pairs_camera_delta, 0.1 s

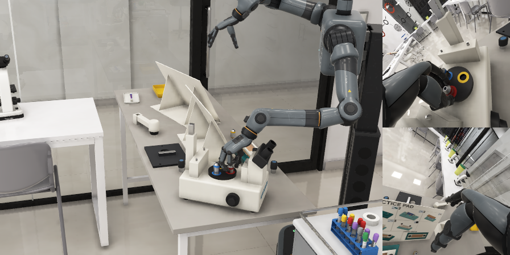R 145 -373 2329, -2 92 39, -98 -9 17, 96, tips 17 -13 122, 29 106 123, 6 107 125, -18 107 121. L 156 149 2007, -1 91 41, 92 -15 36, 30, tips 17 -24 123, 26 -71 125, 6 -71 124, -13 -40 66. Base. Camera 1059, 2 -92 -39

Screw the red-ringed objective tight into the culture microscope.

R: position x=-1 y=+1 z=+0 thumb thumb_x=+0 thumb_y=+0 thumb_z=+0 | L: position x=-3 y=+0 z=-1 rotation rx=+0.0 ry=-26.0 rz=-11.6 grip=-4 thumb thumb_x=+0 thumb_y=-2 thumb_z=+0 index index_x=+0 index_y=+4 index_z=+0 middle middle_x=+0 middle_y=+4 middle_z=+0 ring ring_x=+0 ring_y=+0 ring_z=+0 | base forward=+0 left=+0 turn_left=+0.1
